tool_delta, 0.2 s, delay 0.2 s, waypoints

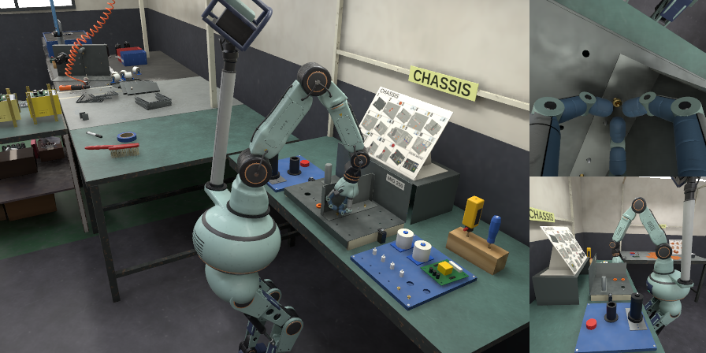R 298 906 1494, -22 97 5, -36 -13 93, 13, tips 0 -15 133, 13 7 132, -13 7 133. Base. Camera 961, 0 45 89, 100 0 0

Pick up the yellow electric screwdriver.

R488493457495497512499t500500500i500500500m500500499 B500500500
